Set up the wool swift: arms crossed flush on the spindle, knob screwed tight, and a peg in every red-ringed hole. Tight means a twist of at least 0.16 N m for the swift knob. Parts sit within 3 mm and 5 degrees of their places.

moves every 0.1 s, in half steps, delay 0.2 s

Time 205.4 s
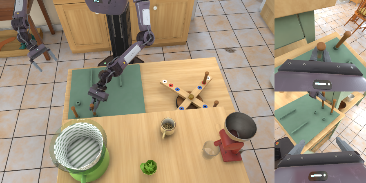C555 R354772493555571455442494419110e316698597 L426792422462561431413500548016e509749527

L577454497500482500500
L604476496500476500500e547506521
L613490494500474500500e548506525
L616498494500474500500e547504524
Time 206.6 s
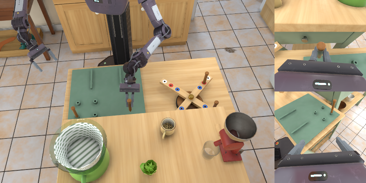C555 R355772493555571455442494419110e316698597 L486779419498562421400500502016e535748539

L616496497500472500500
L610498499500474500500
L601496499500476500500
L587498500500478500500e507496502
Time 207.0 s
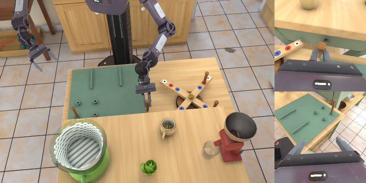C555 R355772493555571455442494419110e316698597 L511779418515562423402500481016e542746542

L568498499500484500500
L548498500500488500500
L534496501500492500500
L518496503500496500500
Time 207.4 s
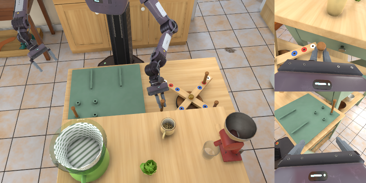C555 R355772493555571455442494419110e316698597 L531779417527562426406499466016e545744544

hold
hold
hold
hold
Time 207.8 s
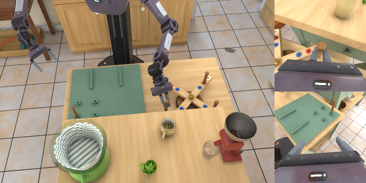C555 R355772493555571455442494419110e316698597 L535778417530562427408499462016e546744544

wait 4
L498498501
hold
L500498503
hold
hold
L516500500
L533500499
